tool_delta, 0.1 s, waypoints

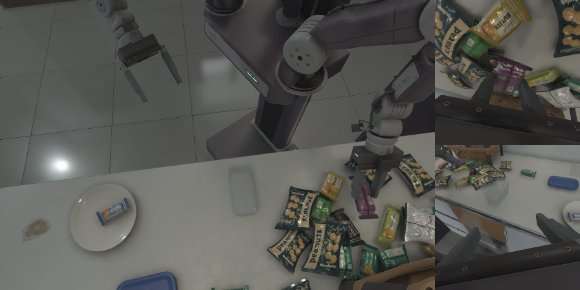R -189 649 489, 46 58 -67, -75 -14 -64, 110. L 389 769 201, -2 80 -60, 99 10 10, 45. Camera 878, -3 91 42, 100 4 0

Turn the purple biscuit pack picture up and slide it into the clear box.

R500500500500500500500 L500487496506505493498
